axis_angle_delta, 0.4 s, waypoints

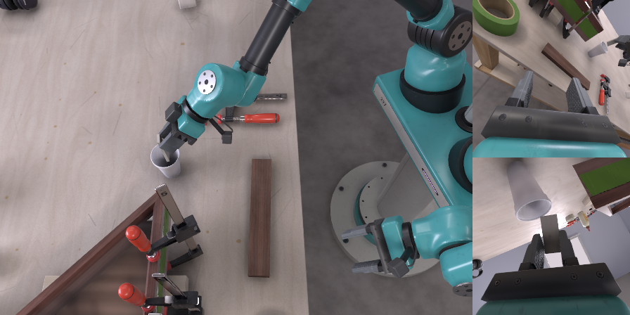R 808 -83 1064, 75 9 -66, 12 95 28, 28. L 509 284 1050, 84 -24 -49, -1 -91 41, 59. Camera 758 446 1923, -9 -45 -89, -95 30 -6

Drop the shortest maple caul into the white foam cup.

right position: 0.2 -1.2 -0.4; rotation: -0.62 -0.31 0.72 7.3; gripper: 0.0
